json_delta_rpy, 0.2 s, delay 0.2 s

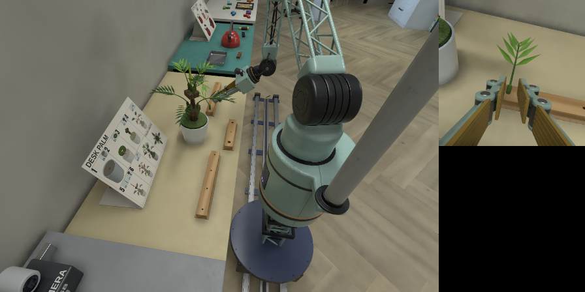R 420 -509 841, 76 1 -65, 6 -100 5, 23. Base. Camera 251 574 1583, 9 -68 -72, -99 -15 2

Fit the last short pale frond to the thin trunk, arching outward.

{"arm": {"position": {"x": -0.3, "y": 0.3, "z": -4.7}, "rotation": {"roll": 0.3, "pitch": 0.0, "yaw": -0.5}}}
